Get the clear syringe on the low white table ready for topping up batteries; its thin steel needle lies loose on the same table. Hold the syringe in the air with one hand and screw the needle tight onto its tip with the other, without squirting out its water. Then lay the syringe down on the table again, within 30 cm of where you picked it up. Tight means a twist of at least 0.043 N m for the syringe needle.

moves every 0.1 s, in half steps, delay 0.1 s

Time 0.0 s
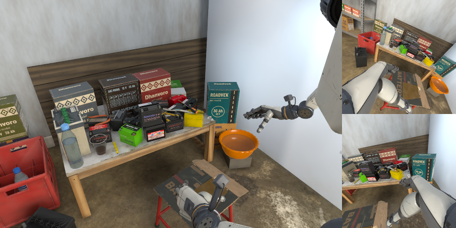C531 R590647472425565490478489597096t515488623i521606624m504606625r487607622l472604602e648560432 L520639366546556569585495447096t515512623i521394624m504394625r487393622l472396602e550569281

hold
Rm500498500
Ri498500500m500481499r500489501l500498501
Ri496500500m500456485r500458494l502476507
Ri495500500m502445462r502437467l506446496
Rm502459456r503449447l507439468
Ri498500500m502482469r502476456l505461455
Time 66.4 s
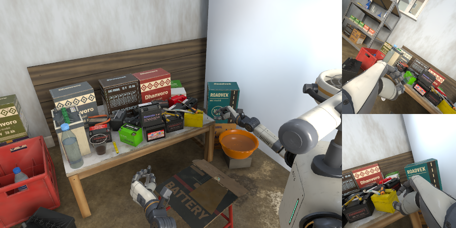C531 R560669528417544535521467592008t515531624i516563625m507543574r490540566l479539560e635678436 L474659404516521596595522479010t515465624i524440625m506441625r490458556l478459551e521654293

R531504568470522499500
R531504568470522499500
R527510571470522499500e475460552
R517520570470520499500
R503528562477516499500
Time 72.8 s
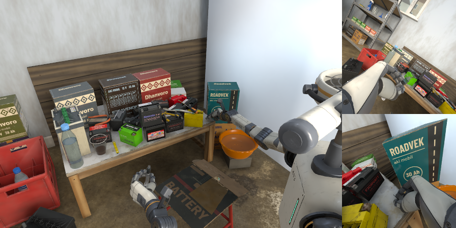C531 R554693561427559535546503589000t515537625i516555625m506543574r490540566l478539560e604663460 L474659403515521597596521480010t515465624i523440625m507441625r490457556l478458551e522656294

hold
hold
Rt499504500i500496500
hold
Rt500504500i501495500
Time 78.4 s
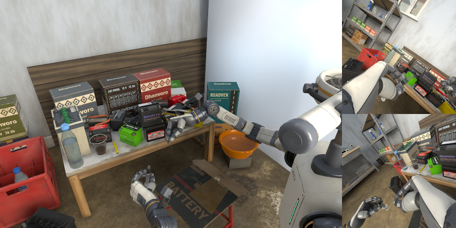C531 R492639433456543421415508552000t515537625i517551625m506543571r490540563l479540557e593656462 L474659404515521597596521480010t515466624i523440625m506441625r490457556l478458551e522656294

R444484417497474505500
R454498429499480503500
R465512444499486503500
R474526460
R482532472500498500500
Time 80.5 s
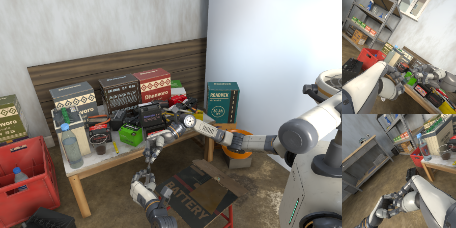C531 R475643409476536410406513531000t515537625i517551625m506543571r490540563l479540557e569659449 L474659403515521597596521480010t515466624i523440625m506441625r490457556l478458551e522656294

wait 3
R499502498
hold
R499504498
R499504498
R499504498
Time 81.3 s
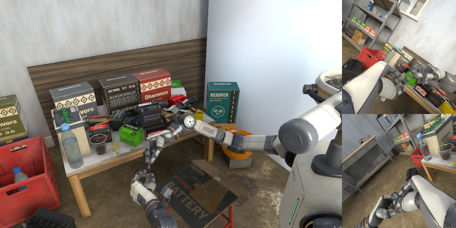C531 R475644409476536410406513531000t515537625i517551625m506543571r490540563l479540557e569660449 L474659403515521597596521480010t515466624i523440625m506441625r490457556l478458551e522656294

R499504498
R500504500
R500504500
R500504500
R499504498
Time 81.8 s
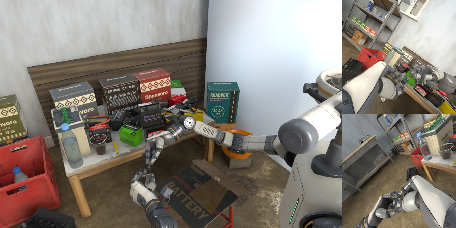C531 R475645408476536410406513531000t515537625i517551625m506543571r490540563l479540557e569660449 L474659403515521597596521480010t515466624i523440625m506441625r490457556l478458551e522656294

R499504498
hold
R500500500 L500500500
hold
hold
hold
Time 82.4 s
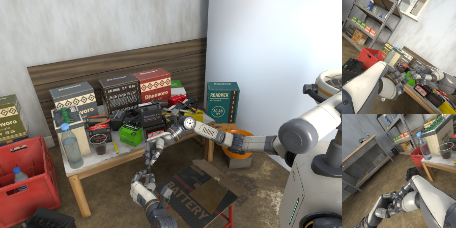C531 R475645408476536410406513531000t515536625i517551625m506543571r490540563l479540557e569660449 L474659403515521597596521480010t515466624i523440625m506441625r490457556l478458551e522656294

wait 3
R500502500
hold
hold
R500502500
hold
hold
Rm500500499r500500499
Rt500501499i500501500
Rt500499500m500500501r500500501
Rt500497500i499504501m500500501r500500501
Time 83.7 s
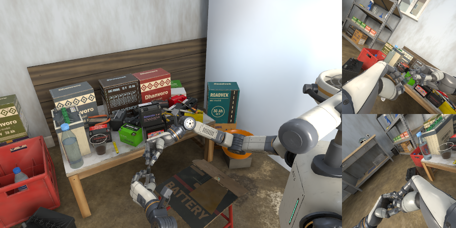C531 R475646408476536410406513531000t515535625i517550625m506543570r490540563l479540557e569661449 L474659403515521596596521480010t515466624i523440625m506441625r490457556l478458551e522656294

Rt500496500i499506502
Rt500491499i498518500m500500501r500500501l500500501
Rt500493499i498515499m500500502r500500502
Rt500499500i499508499m500500502l500500501
Rt500504500i500501500l500500501
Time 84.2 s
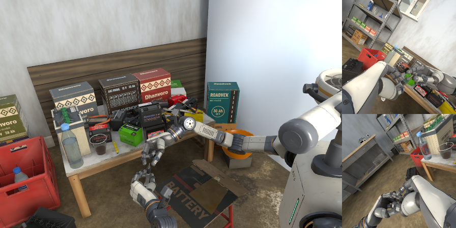C531 R475646408476536410406513531012t515527624i515564625m506543573r490540565l478540558e569661449 L474659404515521597596521480010t515466624i523440625m506441625r490457556l478458551e522656294

Ri500498500m500500501
Ri500498500
Rl500499501
hold
R501500502
R504498518l501500500
R507494534498500501500
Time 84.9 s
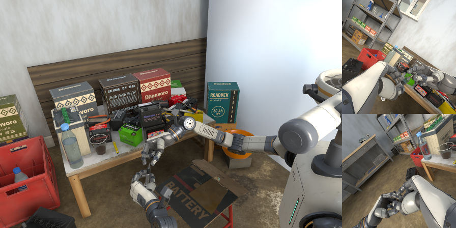C531 R475646409476536410406513531007t515531624i516563625m506543574r490540566l478539560e569661449 L474659403515521597596521480010t515466624i523440625m506441625r490457556l478458551e522656294

R509494541
R511494539
R506496523
hold
hold
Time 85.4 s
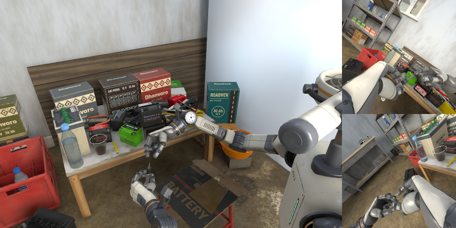C531 R477644417475535410406513531007t515531624i516563625m506543574r490540566l479539559e572659451 L474659403515521597596521480010t515466624i523440625m506441625r490457556l478458551e522656294

hold
Rt499499501i499502501
Rt499490502i499513502
Rt499475502i499528501
Rt500464499i499536498
Rt501467497i501530496
Rt501479496
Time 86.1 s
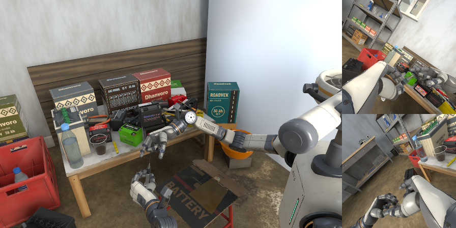C531 R477644417475535410406513531052t515502626i514596626m506543574r490540566l479539559e571659451 L474659403515521597596521480010t515466624i523440625m506441625r490457556l478458551e522656294

hold
hold
hold
hold
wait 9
R506500498494498506500t500515502i500485502 L504498501500504500500t502477491i500508497
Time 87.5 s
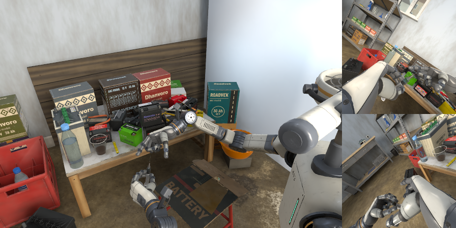C531 R477644417475535410406513531072t515488623i515606624m506543574r490540566l479539559e571659451 L474659403515521597596521480010t515466624i523440625m506441625r490457556l478458551e522656294

R513498496487496513500t500518499i500482498 L508496499502508499500
R519498494481494519500t500516496i500484496 L510492499501510497500
R523496493476492523500t500511489i500487484 L511492496501512497500
R522496491474492523500t501511485i501489485 L514492498503514497500
R522496491475492525500t501512487i501490489 L513492496503514497500
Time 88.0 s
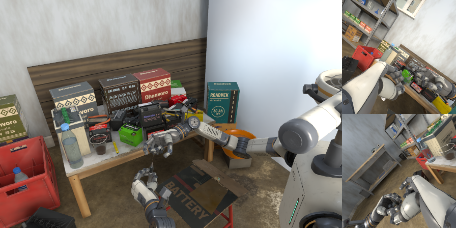C531 R481643415476517404403503525038t516509617i516581615m506543574r490540566l479539559e576666449 L477657403524520595594520472010t515466624i525440625m506441625r490457556l478458551e520649292

R523496486475490525500t501513492i501490496 L512490498503514497500
R520496483476492523500t500510497i501488499 L512492498503514497500
R512500479480494517500t501511499i502488500 L515492499502516499500
R507502477489496510500t501507500i501495500 L514492498502514499500
R501502479494498506500i501496500 L514492498503514497500
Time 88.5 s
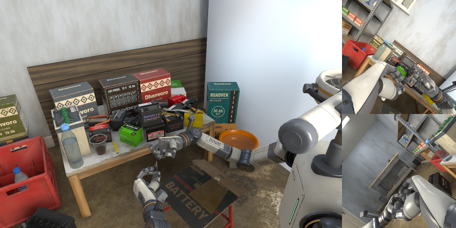C531 R486641411482493402403488519011t517527606i518564608m506543574r490540566l479539559e579677440 L481655402537517591590520460010t515466624i525440625m506441625r490457556l478458551e517639292

R499502484i500499500 L514492498503514497500
R498502488t499495500i500497500m500500499r500500499l500500499 L513492500502512499500
R498502488t500499500i500499500m499500500r500500501l500500501 L508496499500508500500
R496502487r499500500l500500501 L504498499500504500500
R496502487t500503499i500499499m500500499r500500499l500500499
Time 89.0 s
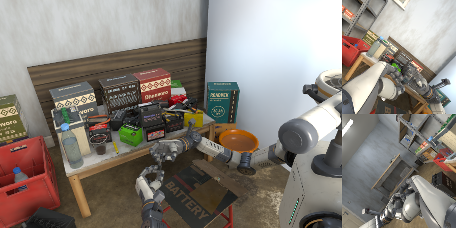C531 R486642407482491402403486519010t517528607i518561608m506543574r490540566l479539560e579679437 L484653402546514587586519452010t515466624i525440625m506441625r490457556l478458551e516635293

R499502490t500501500i500499500m501500500r500501500l500500499
R500502494t500501500i500499500m500500499r500500499l500500499
R499500496t500503500i500501500m500500501r500500501l500500501
Rt500502500i500499500m500501500r500500499l501500500
Rt500502500i500501500m500500501r500500501l500500501
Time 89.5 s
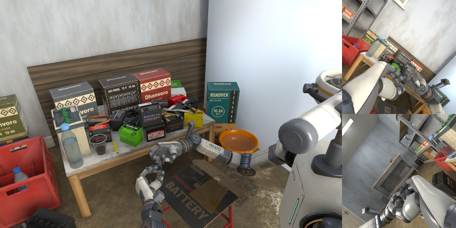C531 R486642405482491402403487519006t518531606i518561607m506543574r490540565l478539559e578679436 L484653402547514587585519451010t515466624i525440625m506441625r490457556l478458551e516634293

hold
Lt503477491m499514492
R501500496
R499500492
R500498487502498499500
R501498485
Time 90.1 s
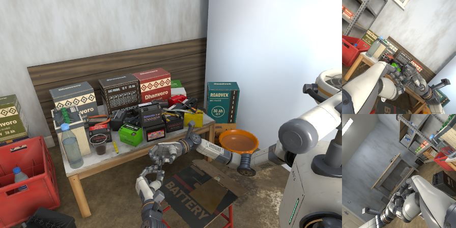C531 R485642404482491402403487519005t518532606i518562608m506543574r490540566l478539560e578679436 L484653402546514587585519452010t516466624i525440625m506442624r490457556l478458551e516634293

R500498487
R499500490
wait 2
R500500500
hold
Rt500504500i500495500
hold
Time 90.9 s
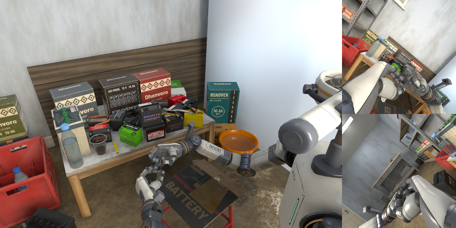C531 R486641401483492402403487518005t518532606i518562608m506543574r490540566l478539560e578679435 L484653402546514587585519452010t516466624i525440625m506442624r490457556l478458551e516634293

Rt500504500
Ri501495500
Rt500502500i501495500 Lt501477491m499513494
hold
Rt500502500i500501500
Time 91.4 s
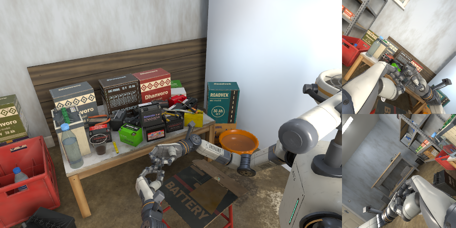C531 R486641401483492402403487518000t518537607i519555608m506543574r490540566l478539560e578679435 L484653402547514587585519452010t516466624i525440624m506442624r490457556l478458551e516634293

Rt500500499i500498499
Rt501503497i501494497m500500498r500500498l501500498
Rt501506495i502490494m500500497r500500497
Rt501507496m500500497l501501497
Rt500508496i500492495m500500497r500500497l501500497
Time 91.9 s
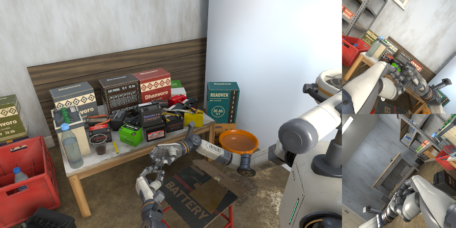C531 R485641401483492402403487518000t518538605i521552607m506543572r490540564l479539558e578679435 L484653402547514587585519451010t516466624i525440624m506441625r490457556l478458551e516634293

Rt501508497i498493497m500500497r500500497
Rt501508496m500500497r500500497l500500498
Rm500500497r500500497l500500498
Ri497494496m500500497l500500498
Rm500500497r500501497l500501498 Le499486503
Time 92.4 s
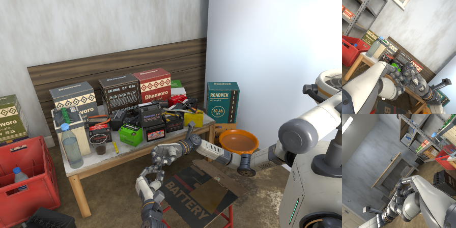C531 R486641401483492402403487518000t518538606i524550607m506543568r490540560l479540555e578679435 L484653402546514587585519452010t515466624i525440624m506441625r490457556l478458551e516634293

Le493476511
Rt503508496m500501498l500501498 Le494468513
Rm500501498r500501498 Le494468513
R502498499500500500500e500500500 Le496468514
Re506494519 L500502500499500498500
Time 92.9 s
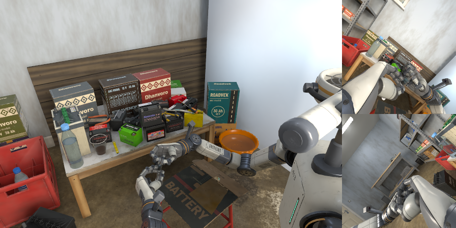C531 R486641401483491402403486518000t517539606i521551607m506544564r490541557l478541552e578679435 L484653402547514587585519451010t515466624i525440624m506441625r490457556l478458551e515628295

Rm500501499r499502499l500501499e512476538
Re514470550
Re512468549
Re511466545
R500500500e509466539
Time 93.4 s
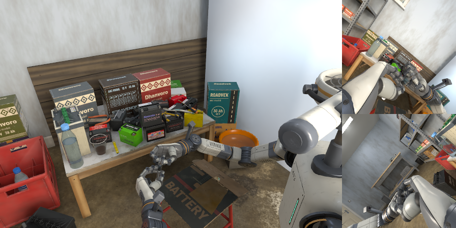C531 R486641401483491402402487518000t517539606i521551608m506545562r490543555l478542551e581674444 L484653402547514587585518451010t515466624i525440624m506441625r490457556l478458551e514626296

Re507466534 Le499494504
R496502501500502500500e504472526 L496500501500498500500
R490506503497512499500e506492511 L490504501501490502500t504477491m499514493
R482512502497522499500t504508495 L484510501504480501500
R473516502497528497500 L477512501505472503500
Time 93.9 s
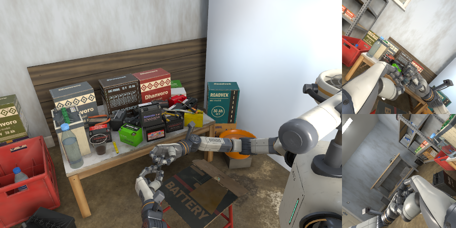C531 R484642401479491403403487522000t517539606i521551608m506545562r490543555l478542551e583667452 L483654402544514589587519454010t515466624i525440624m506441625r490457556l478458551e514627296

R469518502495534497500 L473514500505466503500
R472516503495534497500t503504498i499496497m500500501r500500501l500500501 L475514502504468501500
R472516503495532497500t502502499i499498498m500499503r500499502l501499502 L477514501504470501500
R469516502496532499500m500499504r500499503l501499503 L475514502505468503500
R470518504496536499500m500499504r500499503l501499503 L473514502506466504500e508534516
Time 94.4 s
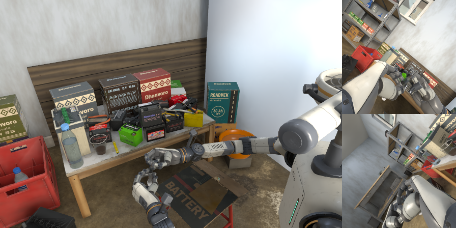C531 R476645402453487413413491549000t518538606i520552608m506545564r490543556l478541551e582665453 L476657403517510598596521481010t515466624i525440624m506441625r490457556l478458551e518646292

R468518504495538497500 L472516503506464504500
R467520502494538496500 L470518506505464503500
R465520503494538496500m500500501r500499501l500500501 L470518506503464501500
R465518503495538497500 L470518506503462503500
R467518502495536497500 L470516506505464503500
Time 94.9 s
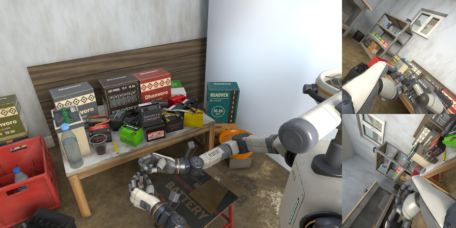C531 R466650404426485435435496575000t519538606i520552608m506544568r490542560l478540554e574662451 L467662404485505599596524514010t516466624i525440624m506441625r490457556l478458551e519653299

R467518502495536497500 L470518506505464503500
R471514501495532497500 L477514506505470503500
R479510501497524499500 L482510504503478501500
R490506501497514499500t500503499 L490504503503488501500
Rt500504498i500496497 L496502501500494500500
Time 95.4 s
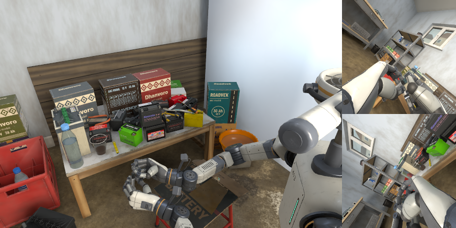C531 R458654405410484459459500591000t519538606i520552608m506544568r490541560l478540555e565667439 L459666405457501590588525541010t516466624i525440624m506442625r490457556l478458551e520659310

Ri500495497m500500499r500501499l501500499
Rt501505498
Rt501503499i501496498m500500499
Rt500501499i500498499
Rt500499500i500501500m500500501r500499501l500500501
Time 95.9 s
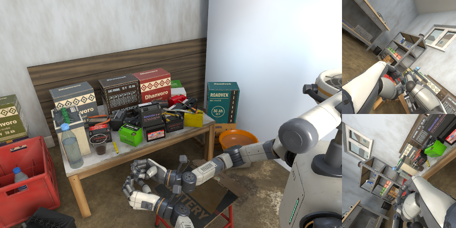C531 R457654406409484462461501592000t518538606i519552608m506544567r490542560l479540554e565668438 L459666405455501589587525543010t516466624i525440624m506442625r490457556l478458551e521659311

Rt500497500i500503500
Rt500495501i499505500
Rt500495501i499509500m500500502r500500502l500500502
Rt499498500i499506499m500500502l500499503
Rm500500502r500500503 Lt501477491i498509497
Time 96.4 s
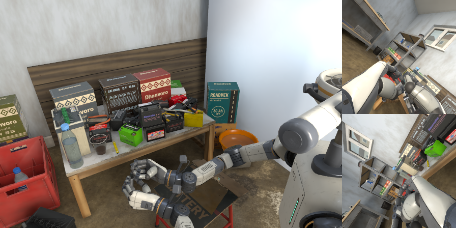C531 R457654406409484462461501592002t518534606i518557608m506544568r490541561l478540555e565668438 L459666405455501589587525543010t517466624i525439624m506442625r490457556l478458551e521659311

Rt499500500m500500502l501499503
Ri500500501m500500502r500500502
Rm500500502r500500502
Rm500500502
Rm500500502
Rm500500502
R506496498503492501500r500499501 L506496498500508500500
R515492499503482501500 L514492498499516498500e492484475
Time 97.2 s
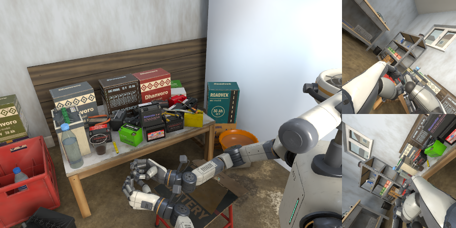C531 R457654406409484462461501592005t517533606i518561608m506544573r490541565l479539560e565668438 L459666405455501589587525543010t516466624i524439625m506442625r490457556l478458551e521659311

R523488501503474501500 L520486496497524499500
R531484498505468503500 L525482494496532499500
R533484498505464503500 L529482493495536497500
R532484496505462503500 L528482495495536497500
R533482498505462503500 L528482495495536497500
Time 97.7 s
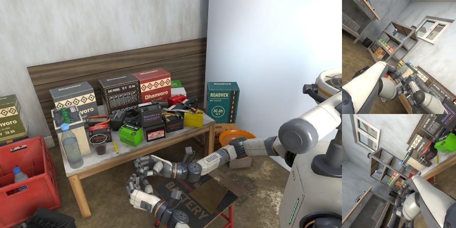C531 R464651404421485440440497580005t517533606i518561608m506544574r490540566l479539560e572664448 L465662404478504597595524521010t516466624i524439625m506442625r490457556l478458551e519654301

R533482498505464503500 L528482495495536497500
R532484496505464503500 L530482496495536497500e503486472
R532484494505464503500 L528482497496534499500e503490478
R530486494505466503500 L524484496496532499500e498482486
R524490496505472503500 L518488498495526497500
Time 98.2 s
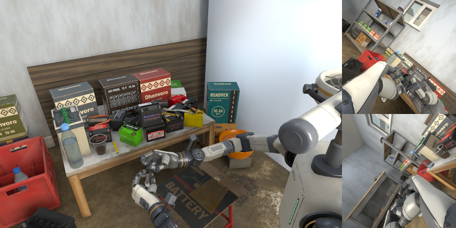C531 R474646402447487416416492554005t517533606i518561608m506544574r490540566l479539560e581663454 L474658403511509599597523487010t516466624i524439625m506442625r490457556l478458551e520650293

R523490499505474503500e508536474 L518488498497524497500
R528486495503470501500 L525486498497530497500
R532486494503466501500 L527484498497534497500t500477491
R528486497503470503500 L525484500497530497500
R520488498503476503500 L519490500495522497500
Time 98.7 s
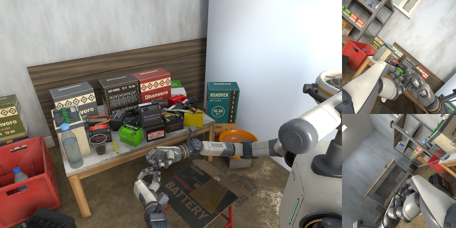C531 R482643401472490405405489529005t517533606i518561608m506544574r490540566l479539560e583670449 L481654402537512592590520461010t516466624i524439625m506442625r490457556l478458551e516634293

R510492499 L510494499497512499500
R504498499500496500500
hold
hold
Rt500505500i500495500
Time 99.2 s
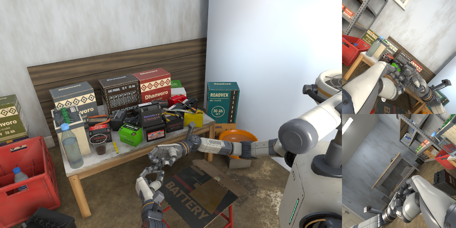C531 R486642400483490402403487518005t517533606i518561608m506544574r490540566l479539560e582670449 L484653402547513587586518452010t516466624i524439625m506441625r490457556l478458551e515628295

hold
Ri501494500
Ri501494499
Ri500499499
Rt500501500
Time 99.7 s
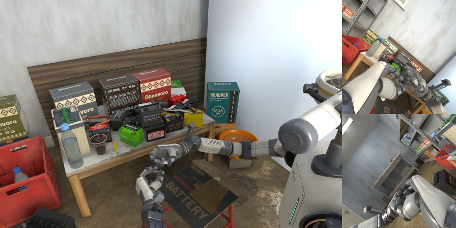C531 R486642400483490402403487518000t517538607i519555609m506544574r490540566l479539560e582670449 L484653402547513587586518452010t515466624i524440624m506441625r490457556l478458551e515628295

Rt501500498i501496497r500501499
Rt501504496i502491495m500500497r500500497l500500498
Rt501508495i502488494
Ri502491495m500500497r500500497l501500497
Rt501509496i501491496m500500497r500500497
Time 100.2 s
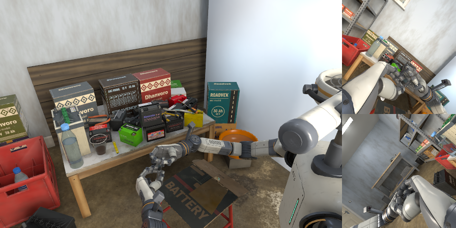C531 R486642400483490402403487518000t518538605i521552607m506544571r490540564l479539558e582670449 L484653402547513587586518452010t515466624i524440624m506441625r490457556l478458551e515628295

Ri501491495m500500497r500500497l501501497
Rm500500497r500500497
Rt501510494i502489493m500500497r500500497l500500498
Rt503516490i504484488m500500497r500501497l500500498
Rt503517489i504483487m500500497l500500498
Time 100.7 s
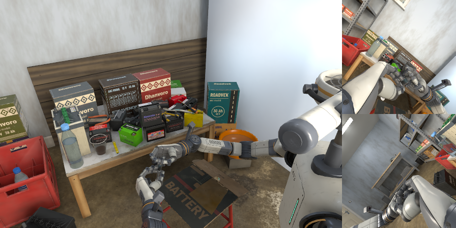C531 R486642400483490402403487518000t517539605i519552607m507544567r491540559l479540554e582670449 L484653402547513587586518452010t515466624i524440624m506441625r490457556l478458551e515628295

Rt503518490i504482487m500500497l500501498
Rm500501498r499501499
Rt502514492i503486490r499501499l500501499
Rt502511494i503488492r499501499
R498502501t502509495i502490493m500500501r500501500l500501500
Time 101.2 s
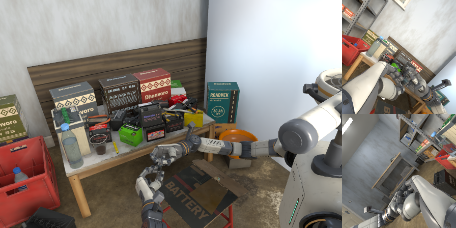C531 R486641400483490402403487518000t518540605i519551607m507545563r490541557l478541552e582670449 L484653402547513587586518452010t514466624i524440624m506441625r490457556l478458551e515628295

R492504501500508500500t501506497i501493495m500500502r500501501l500500501 L494504502500492500500
R484508501497518499500t501503499i501496497m500499503r500500502l500499502 L486508502503482501500t503477491
R475514502497528497500t500501500i499497498m500499504r500499503l501499503 L480514502504474501500
R470516504497534497500 L475516502505468503500
R473516502497530499500m500500503r500499503l501499502 L477512501503470503500
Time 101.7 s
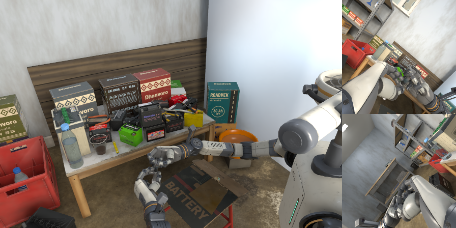C531 R481644401468489406406489533000t517540605i519551608m507544567r490541559l479540554e583671449 L480655402533511594592520465010t514466624i524440624m506441625r490457556l478458551e516635293

R477512501496526499500t501501500l500499502 L480510502503476501500e524580496
R479512501496522499500m500500502r500500502 L482508504503478501500e523572507
R479510501496522499500e483454526 L484508503505478503500e520558510
R477514501497526497500e477448526 L482512502506476504500e511534513
R474516504497530497500e472462511 L478514503503472503500e497506516
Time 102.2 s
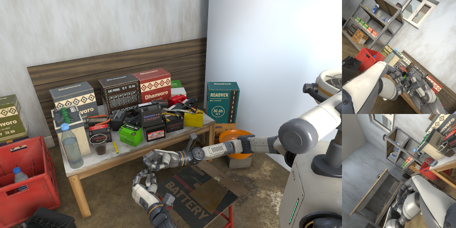C531 R475646402449486415415491552000t517539605i519551608m507543570r490541562l478539556e581664453 L475658403513509599597521485010t515466624i524440624m506441625r490457556l478458551e522655292

R470518504495534497500e468484494 L472516505503468503500
R467518502495536497500 L470516506503464503500
R465520503495536497500 L470516506503462503500t503477491i498509497
R465518503495538497500 L471516507503462503500
R466518500494538496500 L471516507504464505500
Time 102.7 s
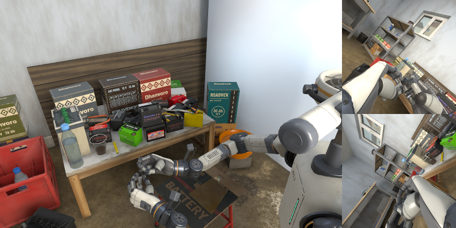C531 R464651404423484438438496578000t518540605i519551608m507543570r490541562l478539556e573661451 L466662404480505598596523518010t515466624i524440625m506441625r490457556l478458551e521658299

R466518500494536496500 L471516507506464504500
R473514500497528497500 L477512506503472503500
R481510500497522499500 L485508505503480501500
L492502502501488502500
hold
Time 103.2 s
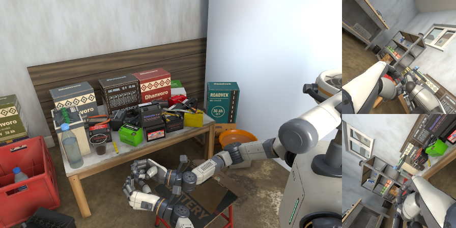C531 R457654405409484461460500592000t518540605i519551608m507543570r490541562l478539556e564665440 L459666405456501590587524543010t516466624i524439625m506441625r490457556l478458551e523663310

R500500500
hold
hold
Ri500499499
Rt500499500i500501500
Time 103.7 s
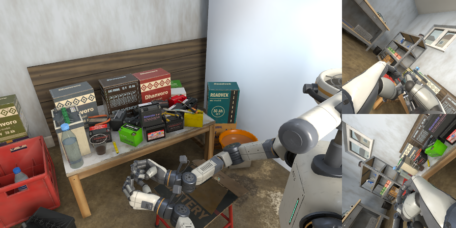C531 R457654405409484461461500592000t518540605i519551608m507543570r490541562l478539556e564666439 L459666405455501589587525543010t516466624i524439625m506441625r490457556l478458551e523663311

Rt500496500i500503500
Rt500494500i499505500
Rt500492502i499510500m500500502r500500502l500500501
R500500500t500497501i499510499l500500502
Rt499499501m500500502r500500502
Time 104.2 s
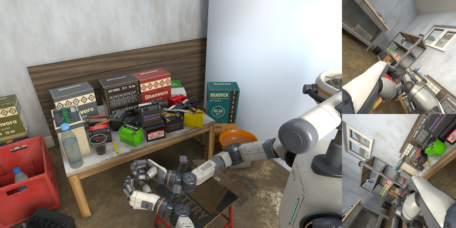C531 R457654405409484461460500592004t518533606i518559608m507544571r490541563l478539557e564666439 L459666405455501589587525543010t516466624i524439625m506441625r490457556l478458551e523663311

Ri499501500m499500502r500500502l501500502
Ri500498501
Rr500499501
Ri500498500m500500501
hold
L500500500500502500500
R506496500500494500500 L506496498500508500500
R515492499503484501500 L511492496499516498500
